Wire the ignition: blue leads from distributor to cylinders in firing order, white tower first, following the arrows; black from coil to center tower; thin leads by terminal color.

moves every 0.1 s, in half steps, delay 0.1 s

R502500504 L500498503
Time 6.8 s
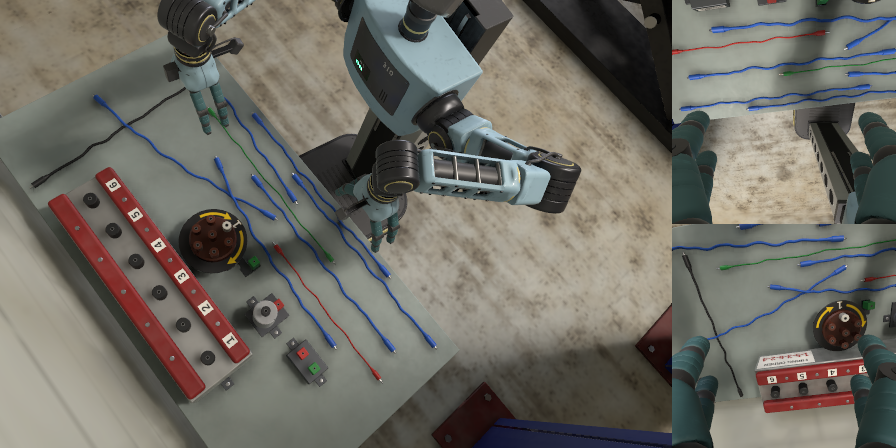C569 R475716383500600500553500415112t519434631i519566631m481566631r481434631e512691443 L558725332500600500447500585112t519566631i519434631m481434631r481566631e632686339

hold
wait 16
R502502504t500501500i500499500m500499500r500501500 L502502504t500499500i500501500m500501500r500499500
R500512506t500512500i500488500m500488500r500512500 L502510504t500488500i500512500m500512500r500488500
R502520504 L502520504
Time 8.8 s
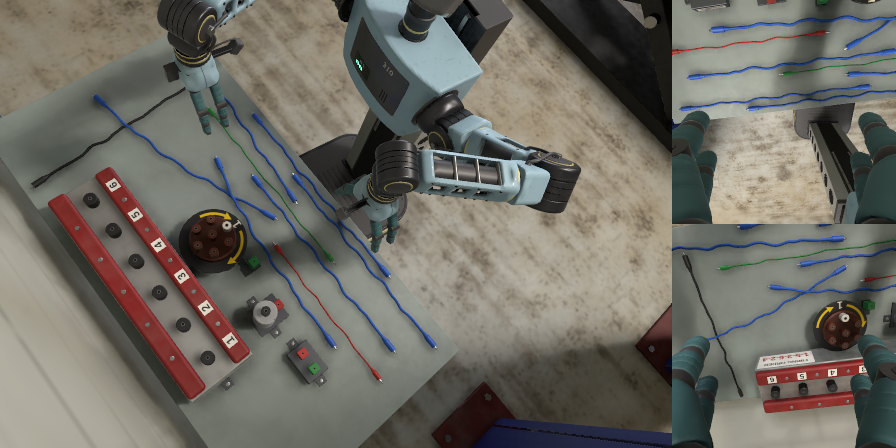C569 R475716383500600500553500415112t519434631i519566631m481566631r481434631e512691443 L558725332500600500447500585112t519566631i519434631m481434631r481566631e632686339

R503520506t500511500i500489500m500489500r500511500 L502518504t500489500i500511500m500511500r500489500
R503512506t500510499i500490499m500490499r500510499 L502512504t500489500i500511500m500511500r500489500
Rt500511498i500490500m500490500r500510500 Lt500489498i500511500m500511500r500489500
Rt500511493i500489495m500489495r500511495 Lt500489494i500511496m500511496r500489496
Rt500514486i500489489m500489489r500511489 Lt500487486i500511490m500511490r500489490
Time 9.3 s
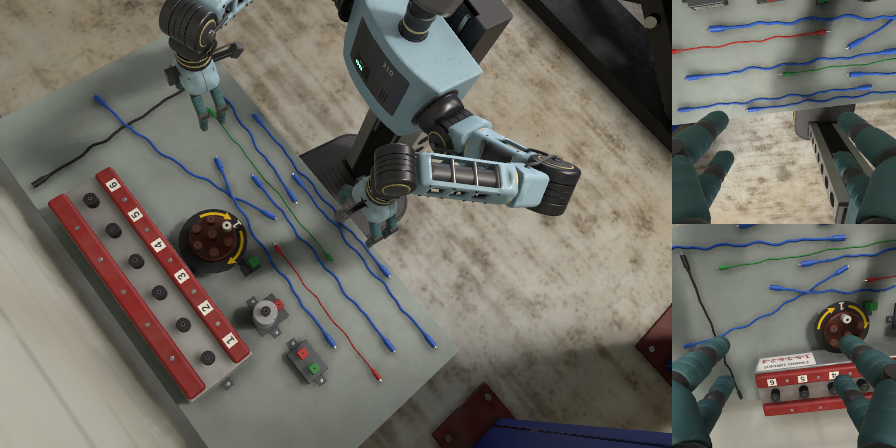C569 R475719383500600500553500415081t519452631i519549631m481549631r481451631e512689446 L558728332500600500447500585081t519548631i519451632m481451632r481549632e633687338

Rt500516483i500485484m500485484r500515484 Lt500484483i500515484m500514484r500486484
Rt500513486i500485484m500485484r500515484 Lt500487486i500515484m500515484r500485484
Rt500509490i500488487m500488487r500512487 Lt500490490i500512487m500512487r500488487
R503498506t500508495i500491491m500491491r500509491 L502498504t500492495i500509491m500509491r500491491
R503498508t500509498i500492495m500492495r500508495 Lt500491497i500508494m500508494r500492494
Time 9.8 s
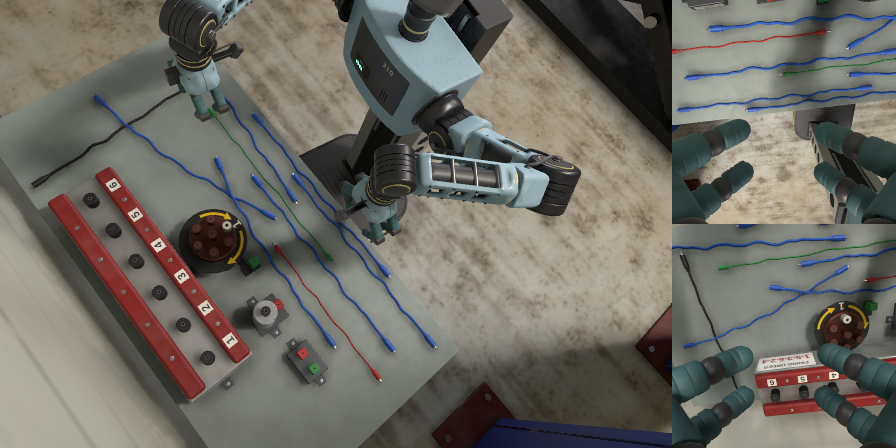C569 R475719383500600500553500415040t519473612i519529614m481529614r481471614e512689446 L558728332500600500447500585040t519527612i519471615m481470615r481530615e633687338

Rt500504499i500491497m500491497r500509497 Lt500497499i500508497m500508497r500492497
Rt500504500i500497499m500497499r500503499 L502498504t500499499i500502499m500502499r500498499
Rt500502498i500497498m500497498r500503498 Lt500493496i500507495m500507495r500493495
Rt500509495i500490493m500490493r500510493 Lt500497500i500503500m500503500r500497500
Rt500502498i500496498m500496498r500504498 Lt500494497i500511494m500511494r500489494
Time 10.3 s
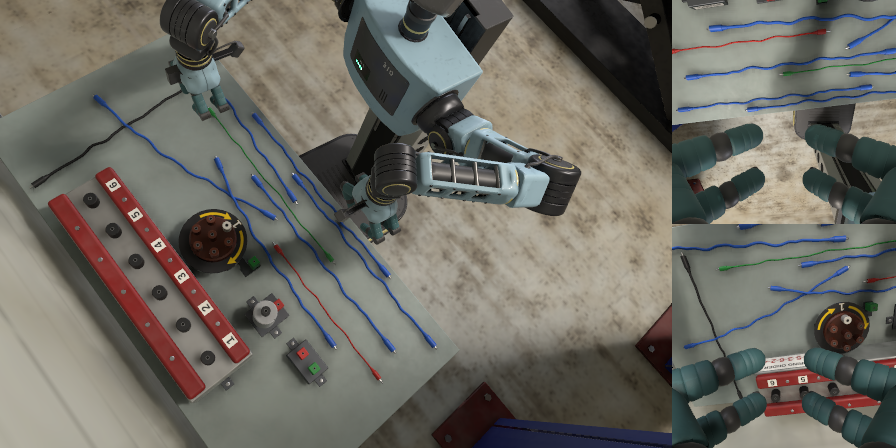C569 R475719384500600500553500415024t519481609i519521609m481521609r481479609e512688447 L558728332500600500447500585025t519520608i519479609m481479609r481521609e633687338

Rt500506496i500489494m500489494r500511494 Lt500501502i500501502m500501502r500499502
R502496504t500497503i500503504m500503504r500497504 L502494504
R502486504e496490499 L502484504i500496503e497484500
R502470504t500496503e496474499 L502468504e497468500
R502452504i500503502m500503502r500497502e497458497 L500450503t500501500e497452500
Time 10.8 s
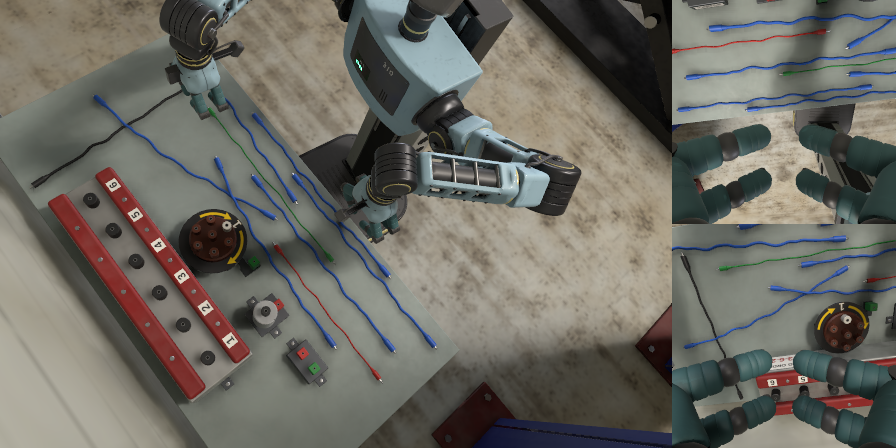C569 R475718384500600500553500415015t519484608i519515607m481515607r481485607e512688447 L558727332500600500447500585018t519517609i519483609m481483609r481517609e633686338

R500436506e501454490 L502434504e496442502
R502432504e502452489 L502430504e496438502
R502434504e501450490 L502432504e496438502
R502438504e500448494 L500438503e496440502
R502442504e498446496 L500442503e497442500
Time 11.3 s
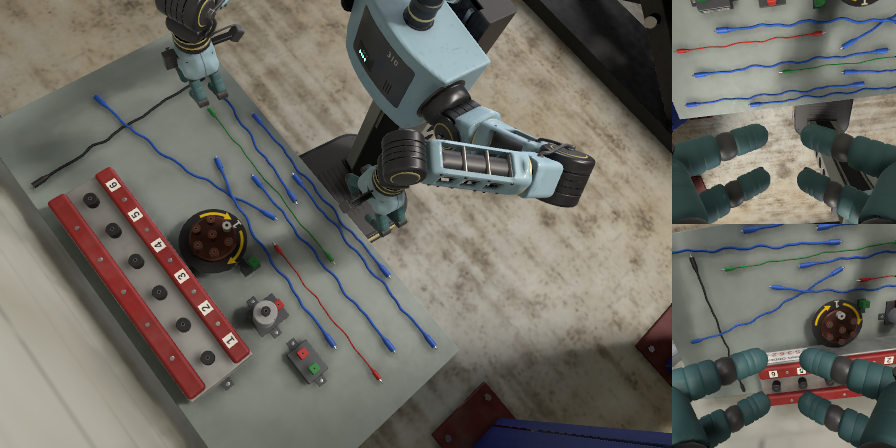C569 R475707384500600500553500415020t519482609i519518609m481518609r481482609e512679446 L558716332500600500447500585020t519518609i519482609m481482609r481518609e633676338

R502444504e500446497 L499444504e497442500
R502448504e497444500 L500446503e499444499
R502456504e496440507 L502456504e498446496
L502472504
hold
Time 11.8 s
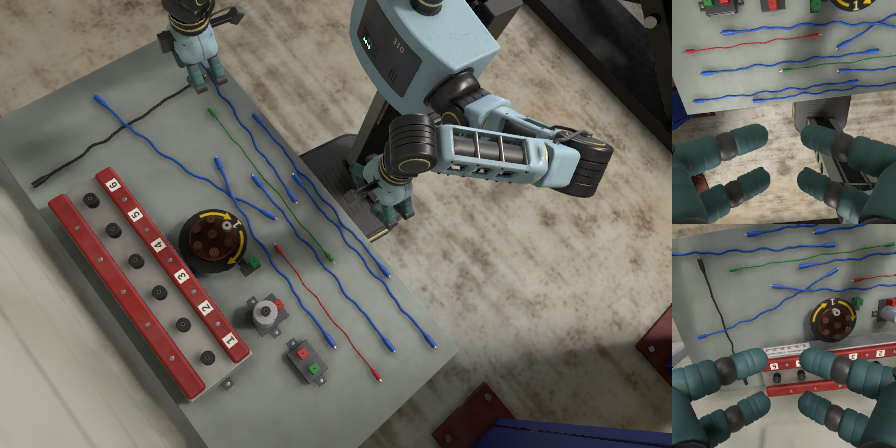C569 R475697384500600500553500415020t519482609i519518609m481518609r481482609e511667446 L558705332500600500447500585020t519518609i519482609m481482609r481518609e633665338

hold
hold
hold
hold
B501501501
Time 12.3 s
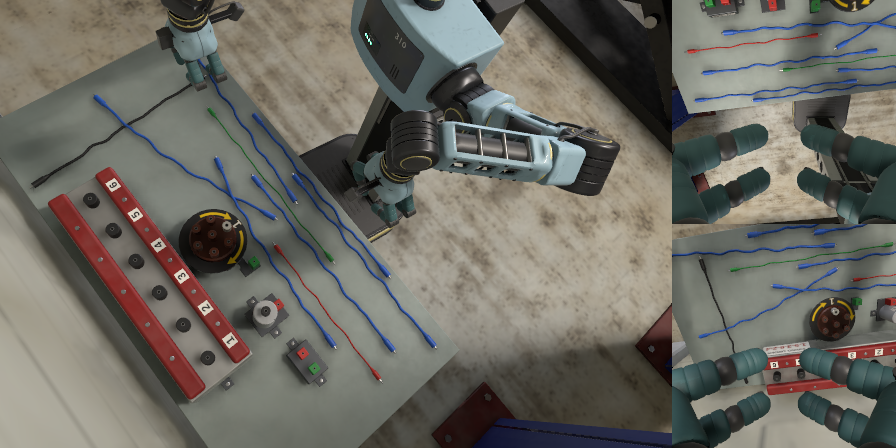C569 R475695384500600500553500415020t519482609i519518609m481518609r481482609e511664447 L558704332500600500447500585020t519518609i519482609m481482609r481518609e633662338

B507506508
B519516520
B530526531
B535531537
B533530535
